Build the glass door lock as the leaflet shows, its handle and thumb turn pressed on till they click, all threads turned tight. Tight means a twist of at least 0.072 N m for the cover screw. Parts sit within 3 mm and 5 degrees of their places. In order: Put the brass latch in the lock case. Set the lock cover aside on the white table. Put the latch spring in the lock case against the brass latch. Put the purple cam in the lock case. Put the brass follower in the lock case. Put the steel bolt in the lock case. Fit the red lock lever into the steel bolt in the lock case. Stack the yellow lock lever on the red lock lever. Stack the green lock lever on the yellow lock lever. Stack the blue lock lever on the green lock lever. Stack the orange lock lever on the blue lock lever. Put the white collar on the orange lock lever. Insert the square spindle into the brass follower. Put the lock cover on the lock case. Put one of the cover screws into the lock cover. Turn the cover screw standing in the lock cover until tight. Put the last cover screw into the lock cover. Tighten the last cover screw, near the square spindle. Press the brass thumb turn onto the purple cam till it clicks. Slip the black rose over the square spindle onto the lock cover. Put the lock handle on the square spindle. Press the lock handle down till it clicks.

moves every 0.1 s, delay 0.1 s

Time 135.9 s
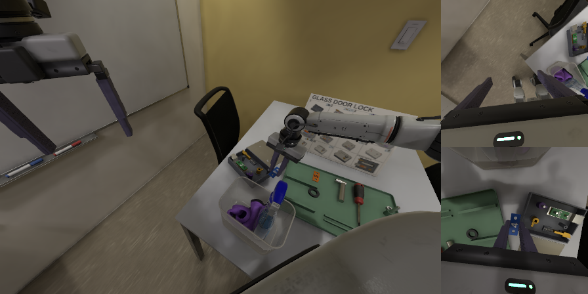C543 R557630352500600500428500569025e614545303 L433551309500600500592500540128e397495243 E477543

R465500523501456501500
R466500523501456500500
R465499523501455500500
R465500523501455500500
R468502522501458500500
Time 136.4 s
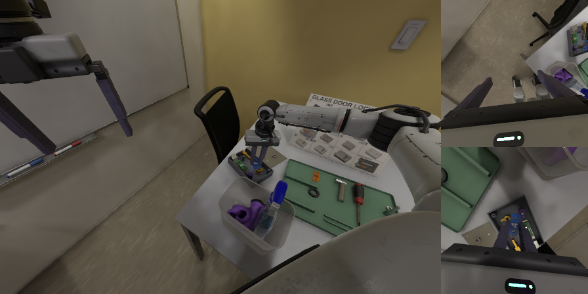C543 R537630364500600499400500492025e596548316 L433551309500600500592500540128e397495243 E477543

R472505519501464500500
R480511513501474500500e475502510
R488516508501484500500
R495515504501492501500
R499512501
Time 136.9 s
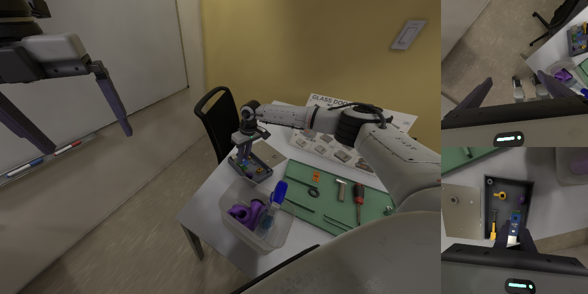C543 R526636372500600500417500445025e581550323 L433551309500600500592500540128e397495243 E477543

R501506500
hold
hold
hold
R500502500499501499500
R500503500499502498500
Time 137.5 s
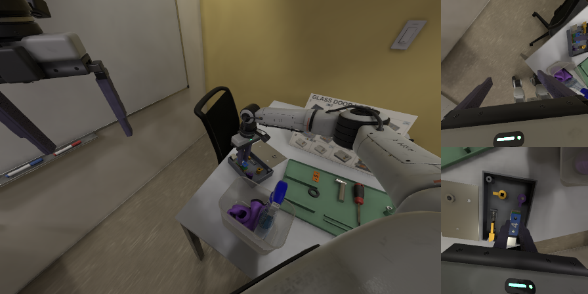C543 R526638372500600500417500444025e580552322 L433551309500600500592500540128e397495243 E477543

R499504500499501499500
R500505500
R500506500
R500506500
R500505500
